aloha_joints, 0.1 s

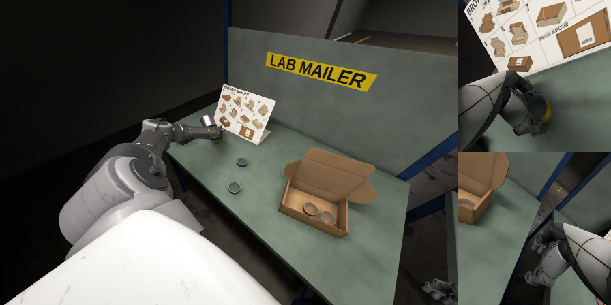R joints 16 77 -53 134 15 -62 82, 487 -348 978, 0 0 -100, 100 -9 0, 50, tips 13 18 134, 25 84 136, 7 84 135, -11 84 131. L joints 32 63 -56 61 46 -32 56, 657 672 867, 0 0 -100, -87 -50 0, 59, tips 12 -11 134, 25 -85 136, 6 -87 135, -11 -78 131. Torso joints 866. Base. Camera 114 56 1566, 51 48 -72, 69 -73 0
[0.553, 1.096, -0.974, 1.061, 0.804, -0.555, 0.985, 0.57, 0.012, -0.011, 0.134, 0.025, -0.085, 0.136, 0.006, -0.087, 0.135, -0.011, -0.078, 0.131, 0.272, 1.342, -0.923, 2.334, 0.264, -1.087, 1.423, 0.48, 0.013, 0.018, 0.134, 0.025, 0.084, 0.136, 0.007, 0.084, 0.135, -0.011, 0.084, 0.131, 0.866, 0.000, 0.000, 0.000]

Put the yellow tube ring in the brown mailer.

[0.552, 1.109, -0.970, 1.080, 0.807, -0.565, 0.987, 0.39, 0.013, -0.032, 0.132, 0.024, -0.075, 0.134, 0.006, -0.083, 0.134, -0.011, -0.081, 0.131, 0.271, 1.342, -0.923, 2.334, 0.264, -1.086, 1.423, 0.48, 0.013, 0.018, 0.134, 0.025, 0.083, 0.135, 0.007, 0.084, 0.135, -0.011, 0.084, 0.131, 0.866, 0.000, 0.000, 0.000]
